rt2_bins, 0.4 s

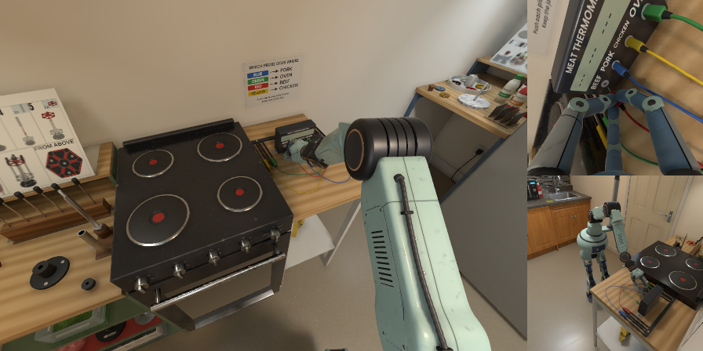R 760 22 50, 78 22 -59, -56 -17 -81, 3, tips 0 -5 144, 11 3 146, -12 4 146. Base. Camera 52 203 668, 68 -6 -73, -9 -100 0

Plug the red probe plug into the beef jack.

0 137 131 129 128 126 128 255 128 128 128 128 128 128 128 128 128 128 128 128
